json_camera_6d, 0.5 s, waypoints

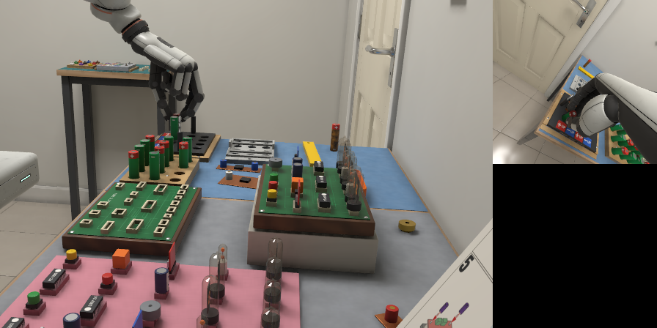R -169 -123 1234, -1 96 30, 100 3 -8, 15, tips 21 48 176, 33 83 178, 9 86 177, -14 61 79, -31 59 73. Base. Camera 338, 4 -95 -31
{"arm": {"position": [-0.169, -0.123, 1.234], "rotation": [0.081, -0.295, 0.952, 0.997, 0.031, -0.075], "gripper": 0.015, "thumb": [0.021, 0.048, 0.176], "index": [0.033, 0.083, 0.178], "middle": [0.009, 0.086, 0.177], "ring": [-0.014, 0.061, 0.079], "little": [-0.031, 0.059, 0.073]}, "base": [0.000, 0.000, 0.000]}

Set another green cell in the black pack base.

{"arm": {"position": [-0.157, -0.162, 1.159], "rotation": [0.287, -0.282, 0.915, 0.958, 0.095, -0.271], "gripper": 0.023, "thumb": [0.021, 0.044, 0.176], "index": [0.033, 0.088, 0.178], "middle": [0.009, 0.089, 0.177], "ring": [-0.014, 0.058, 0.090], "little": [-0.031, 0.057, 0.079]}, "base": [0.000, 0.000, 0.000]}
